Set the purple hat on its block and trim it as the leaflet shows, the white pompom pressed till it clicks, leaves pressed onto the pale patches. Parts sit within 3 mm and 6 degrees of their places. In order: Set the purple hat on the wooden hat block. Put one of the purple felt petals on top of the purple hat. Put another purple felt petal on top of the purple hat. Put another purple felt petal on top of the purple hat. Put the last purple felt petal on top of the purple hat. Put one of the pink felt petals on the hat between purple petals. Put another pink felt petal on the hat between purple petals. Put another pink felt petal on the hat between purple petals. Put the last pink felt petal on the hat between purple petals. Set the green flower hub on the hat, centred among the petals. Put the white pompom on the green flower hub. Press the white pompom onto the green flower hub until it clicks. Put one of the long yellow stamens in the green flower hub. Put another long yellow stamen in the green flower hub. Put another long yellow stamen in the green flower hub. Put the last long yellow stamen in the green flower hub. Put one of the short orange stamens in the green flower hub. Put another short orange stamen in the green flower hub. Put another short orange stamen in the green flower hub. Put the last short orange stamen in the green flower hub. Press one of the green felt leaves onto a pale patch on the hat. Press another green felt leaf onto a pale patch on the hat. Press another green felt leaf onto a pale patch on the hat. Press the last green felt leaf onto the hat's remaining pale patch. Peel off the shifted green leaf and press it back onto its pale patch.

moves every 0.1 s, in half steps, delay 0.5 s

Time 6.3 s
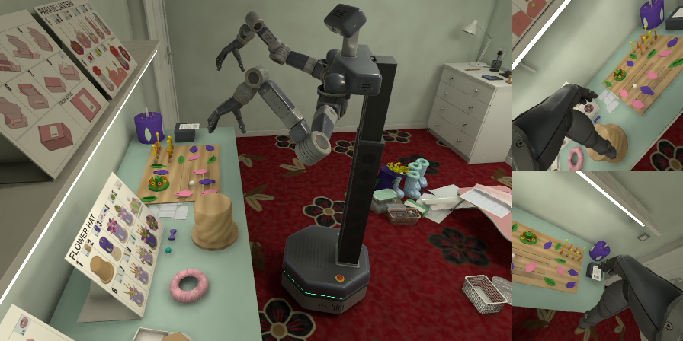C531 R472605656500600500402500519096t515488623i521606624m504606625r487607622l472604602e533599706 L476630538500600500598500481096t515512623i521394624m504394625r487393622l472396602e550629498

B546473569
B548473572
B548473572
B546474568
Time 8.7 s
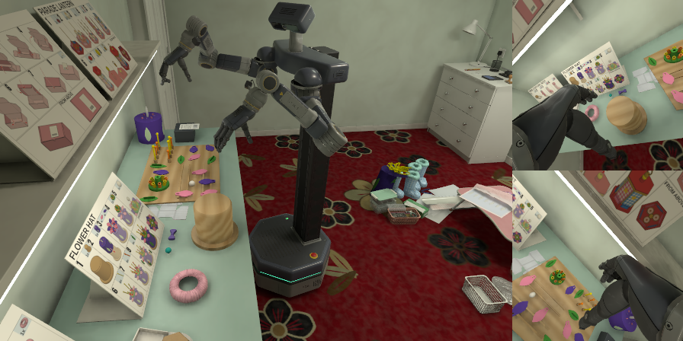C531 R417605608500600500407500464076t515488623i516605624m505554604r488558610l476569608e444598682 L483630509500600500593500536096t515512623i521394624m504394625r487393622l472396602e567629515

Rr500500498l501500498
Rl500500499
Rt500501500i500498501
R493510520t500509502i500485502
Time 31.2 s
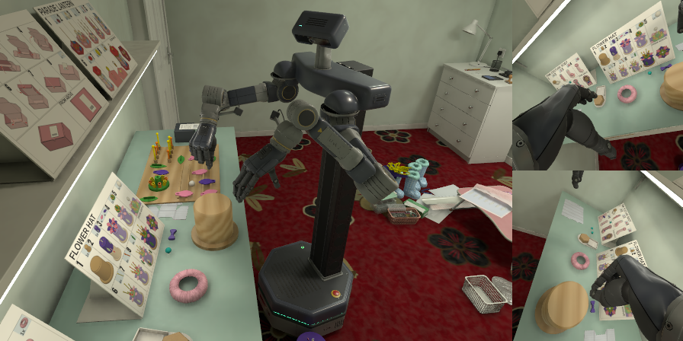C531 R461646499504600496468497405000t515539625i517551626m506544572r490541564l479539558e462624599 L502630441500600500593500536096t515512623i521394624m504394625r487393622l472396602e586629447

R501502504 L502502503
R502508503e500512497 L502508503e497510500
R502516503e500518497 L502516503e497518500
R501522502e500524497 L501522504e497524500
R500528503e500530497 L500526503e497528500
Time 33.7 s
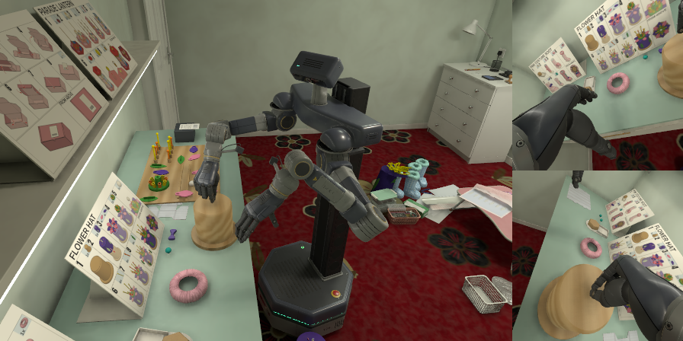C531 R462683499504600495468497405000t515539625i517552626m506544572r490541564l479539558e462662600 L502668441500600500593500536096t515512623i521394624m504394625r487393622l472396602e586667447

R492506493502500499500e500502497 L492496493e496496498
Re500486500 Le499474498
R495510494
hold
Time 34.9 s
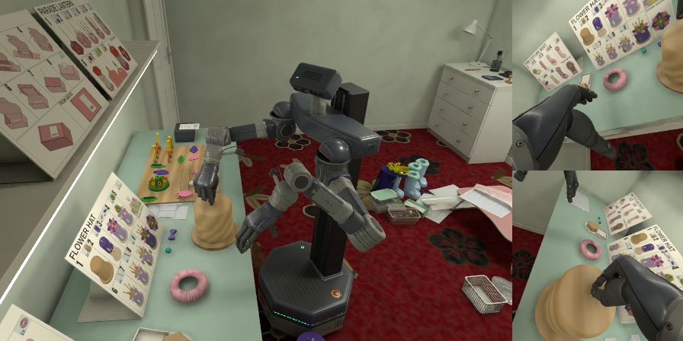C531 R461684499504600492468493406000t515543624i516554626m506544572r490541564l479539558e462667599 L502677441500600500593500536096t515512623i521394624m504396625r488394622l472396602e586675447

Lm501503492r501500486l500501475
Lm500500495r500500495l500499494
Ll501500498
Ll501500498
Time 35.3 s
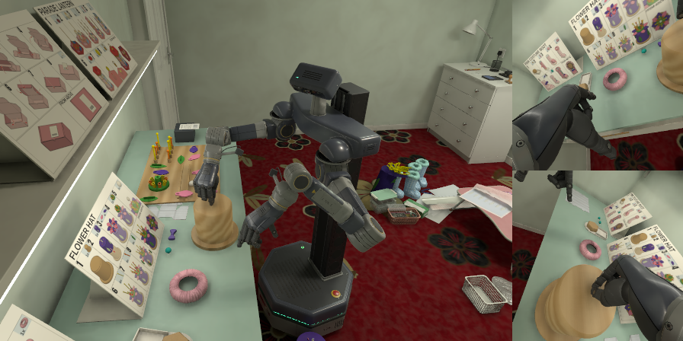C531 R461684499504600492468493406000t515543623i516554626m506544572r490541564l479539558e462667599 L502677441500600500593500537072t515512623i515395624m506455585r489460581l478460586e586675447

Rt500500501i500495499 Lr500500499
hold
Ll500500499
hold
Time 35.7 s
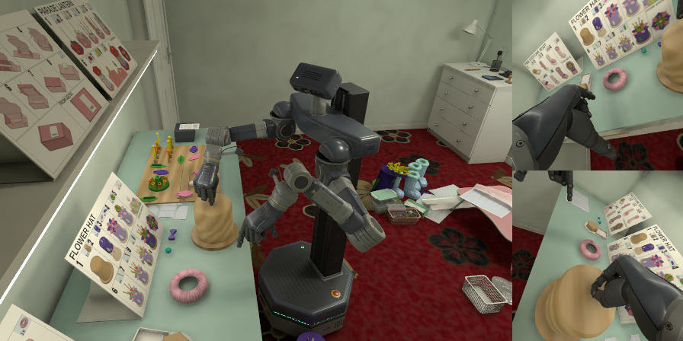C531 R461684499504600492468493406000t515542623i517554626m506544572r490541564l479539558e462667599 L502677441500600500593500536072t515512623i515395624m506456575r490460567l479461562e586675447

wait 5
Rt500499500i501496499
Rt500498500i501497499
hold
hold
hold
Rt500498500
Ri500499499
hold
hold
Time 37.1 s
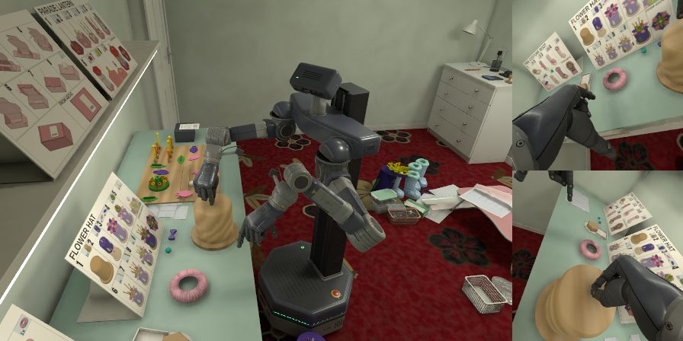C531 R461684499504600492468493406000t515542623i517552626m506544572r490541564l479539558e462667599 L502677441500600500593500536072t515512623i515395624m506456575r490460566l479461560e586675447

Rt500498501
hold
Rt500497500i501500500
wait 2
Rt500498501
Rt500499501i500499500
hold
Rt500500501
Ri499498499
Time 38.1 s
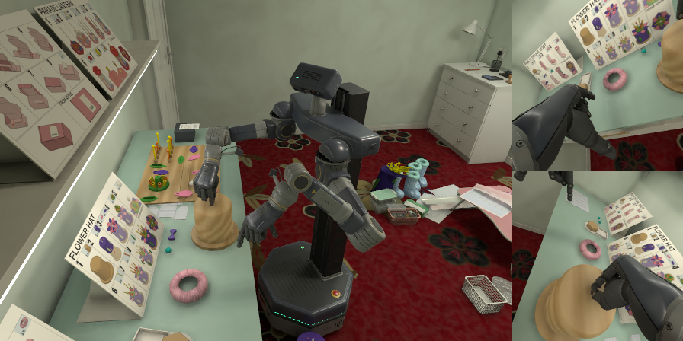C531 R461684499504600492468493406000t515541622i518552626m506544572r490541564l479539558e462667599 L502677441500600500593500536072t515512623i515395624m506456575r490460566l479461560e586675447

hold
hold
Ri500497499
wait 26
Re498484507
Re495464516
Re496458515
Re498468514
hold
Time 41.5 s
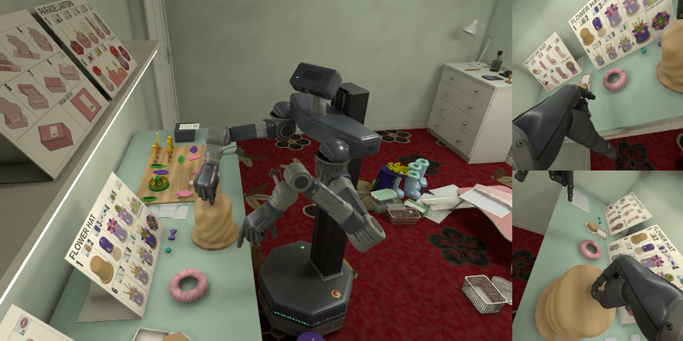C531 R461684499504600492468493406000t514541623i516553626m506544572r490541564l479539558e462667599 L502677441500600500593500536072t515512623i515395624m506456575r490460566l479461560e586675447

hold
hold
hold
hold
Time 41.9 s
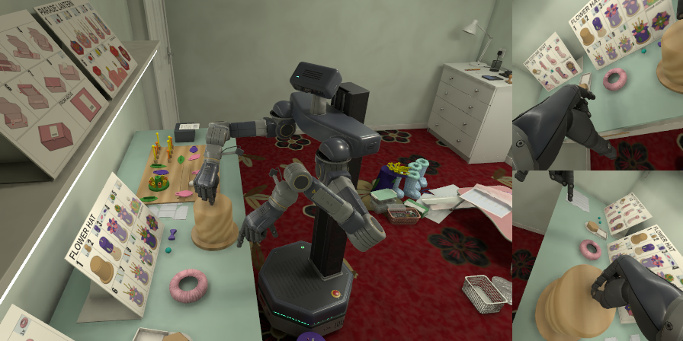C531 R461684499504600492468493406000t514541623i516553626m506544572r490541564l479539558e461659602 L502677441500600500593500536072t515512623i515395624m506456575r490460566l479461560e586675447

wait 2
R500488530501510502500t501500501
R498470561503520500500t501492502i500505501r500500501
R496458592503528500500t500481501i498519501m500500501l500500501e495466568
R498462616504534502500t500475500i498526500m500500502r500500502e498466586
R498468626504536502500t500480500i499522499e504472594
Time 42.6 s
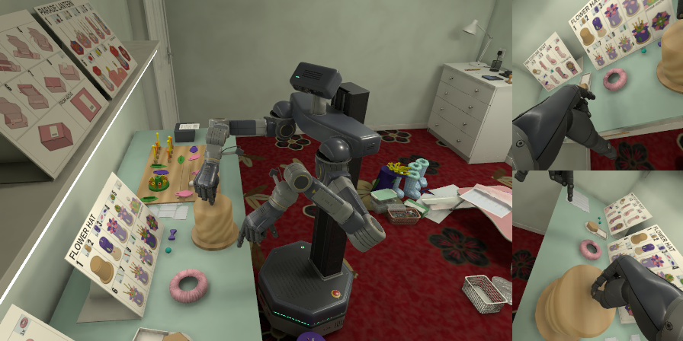C531 R461684499504600492468493406000t514541623i516553626m506544572r490541564l479539558e461658603 L502677441500600500593500536072t515512623i515395624m506456575r490460566l479461560e586675447

R496474627504536499500e511476596
R495478628504536499500e520476595
R495480628504536499500e525484595 L501500502
R496482630506536498500e527500587
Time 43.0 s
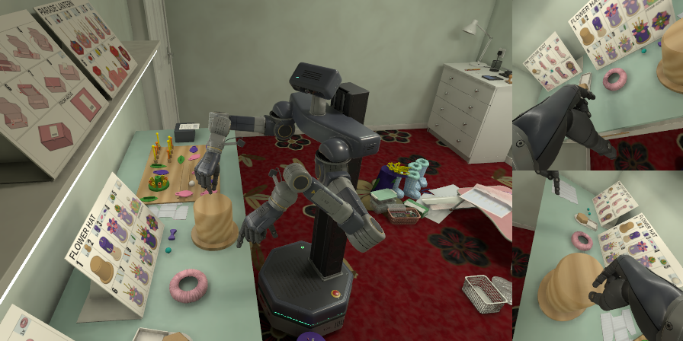C531 R460677517501600493449495414016t515525625i515568627m506544573r490541565l479539559e460653617 L502677441500600500593500536072t515512623i515395624m506456575r490460566l479461560e586675447

R494484631506536498500e528514579
R496486630506536498500e531520576
R496486627506534498500e534524570
R495488608506530498500
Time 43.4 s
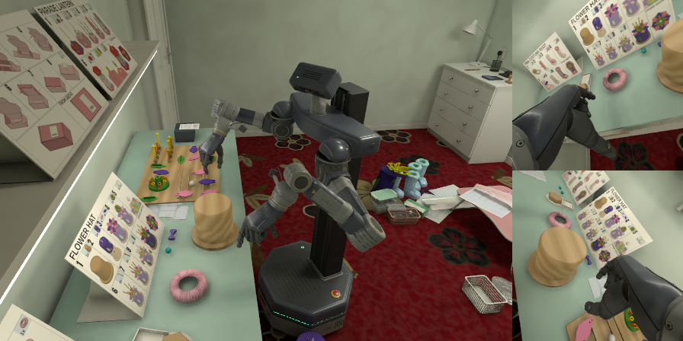C531 R459672545499600495427496431033t515514625i515580626m506544574r490541566l479539559e464648639 L502677441500600500593500536072t515512623i515395624m506456575r490460566l479461560e586676447

R496492582503524498500
R500494544
R502498516
R501500502503500500500
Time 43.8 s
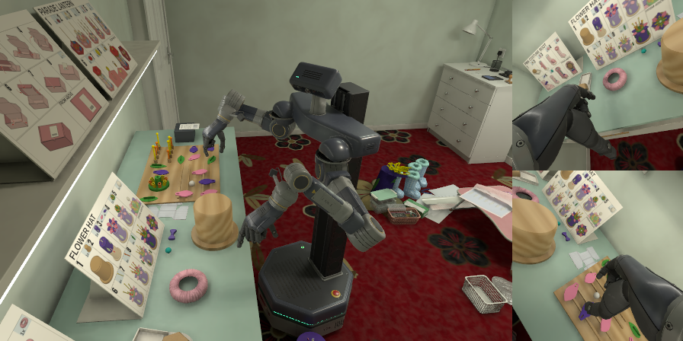C531 R457669574499600498411498454033t515514625i515580626m506544574r490541566l479539559e471653657 L502677441500600500593500536072t515512623i515395624m506456575r490460566l479461560e586676447

hold
hold
hold
Re489516488
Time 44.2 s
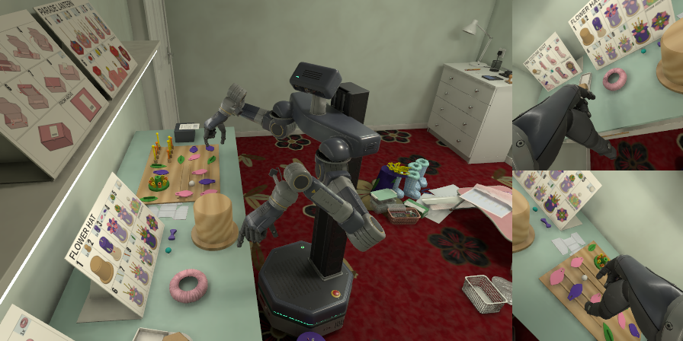C531 R457668585500600499407500463033t515514625i515580626m506544574r490541566l479539559e475654664 L502677441500600500593500536072t515512623i515395624m506456575r490460566l479461560e586676447

R501498502e478532474
Re478534474
hold
hold
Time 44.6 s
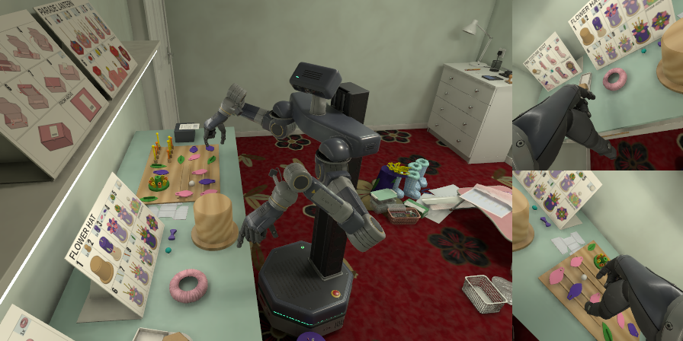C531 R457668585500600501407500463033t515514625i515580626m506544574r490541566l479539559e475654663 L502677441500600500593500536072t515512623i515395624m506456575r490460566l479461560e586675447

hold
hold
hold
hold
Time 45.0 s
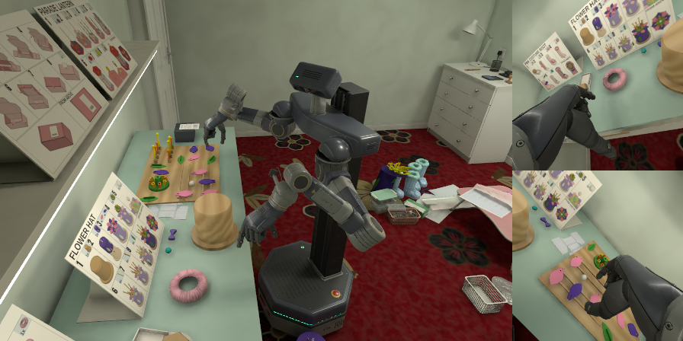C531 R456668585500600500407500463033t515514625i515580626m506544574r490541566l479539559e472660659 L502677441500600500593500536072t515512623i515395624m506456575r490460566l479461560e586675447

B494499499
B484499499
B472498500
B461497500
B452497499
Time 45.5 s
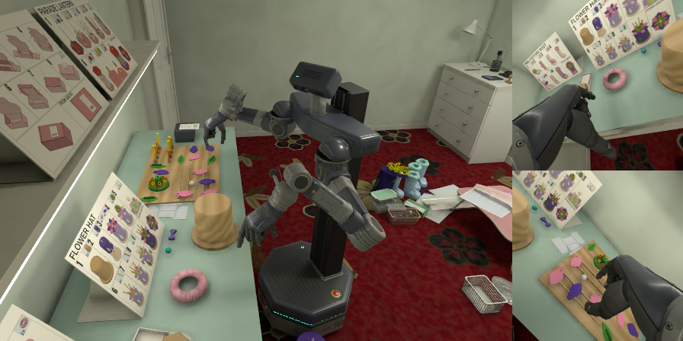C531 R456668585500600501407500463033t515514625i515580626m506544574r490541566l479539559e472660659 L502677441500600500593500536072t515512623i515395624m506456575r490460566l479461560e586675447

B445496499
B440496499
B438496499
B439496499
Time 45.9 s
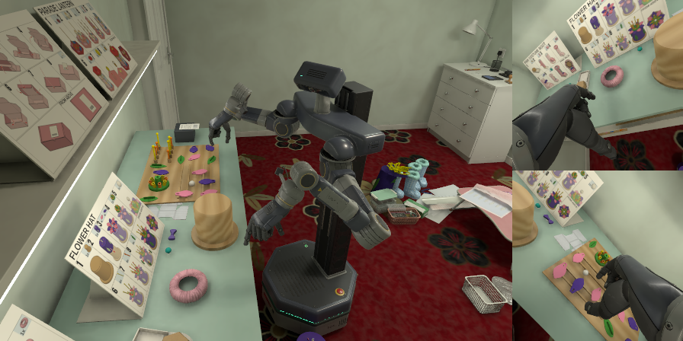C531 R467668590500600501407500463033t515514625i515580626m506544574r490541566l479539559e482659665 L512677446500600500593499536072t515512623i515395624m506456575r490460566l479461560e597675452

B441495499
B446496499
B453497500
B462497500
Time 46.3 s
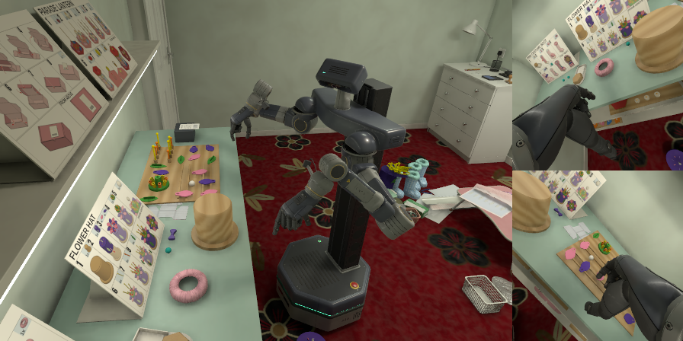C531 R491668602500600501407500464033t515514625i515580626m506544574r490541566l479539559e506660676 L536677458500600500593500536072t515512623i515395624m506456575r490460566l479461560e620675463

B473498499
B485499499
hold
hold
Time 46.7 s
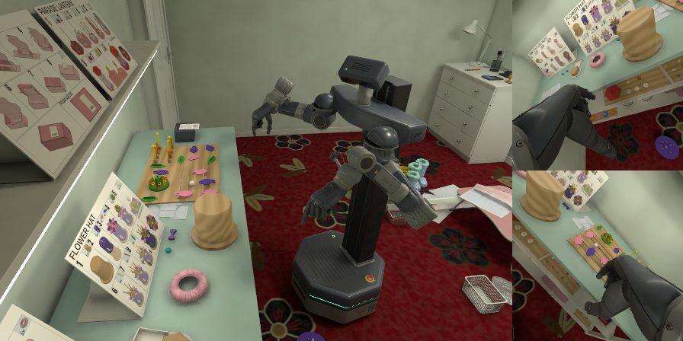C531 R513668613499600500407500464033t515514625i515580626m506544574r490541566l479539559e529660686 L558676469500600500593500536072t515512623i515395624m506456575r490460566l479461560e641675474

hold
hold
hold
hold
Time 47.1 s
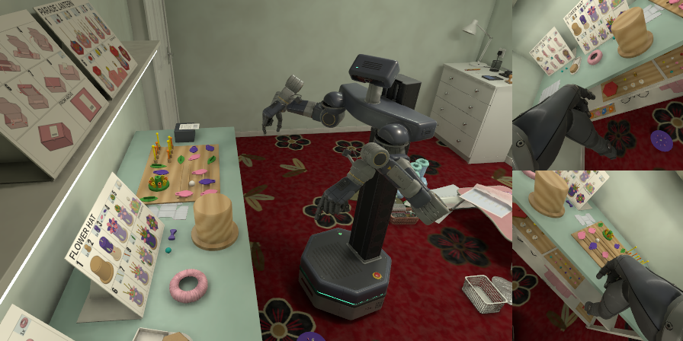C531 R521668616499600500407500464033t515514625i515580626m506544574r490541566l479539559e536660690 L565677472500600500593500536072t515512623i515395624m506456575r490460566l479461560e648675477

hold
hold
hold
hold
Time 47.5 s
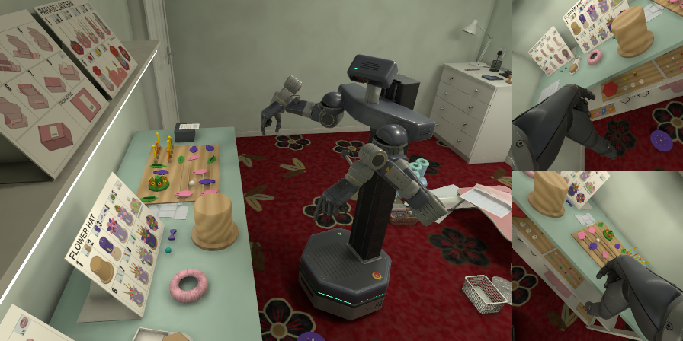C531 R520668616500600501407500464033t515514625i515580626m506544574r490541566l479539559e536660690 L564677472500600500593500536072t515512623i515395624m506456575r490460566l479461560e648675477

hold
hold
hold
hold
